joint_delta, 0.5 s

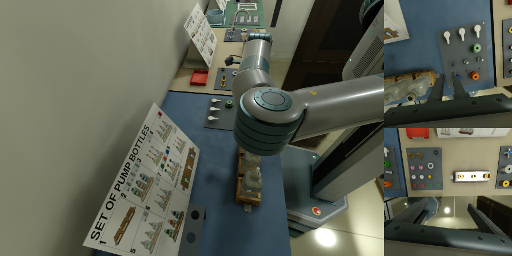R joints -16 128 19 125 -60 70 -139, 440 -382 277, 0 0 -100, 0 -100 0, 128. L joints 95 42 -96 128 -88 86 -87, 468 169 132, -1 1 -100, 12 -99 -1, 24. Torso joints 699. Base. Camera 441 742 662, 28 -58 -77, -93 -36 -7

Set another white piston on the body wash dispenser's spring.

R501499500500500500500500 L423372461407409453545500 B500500500
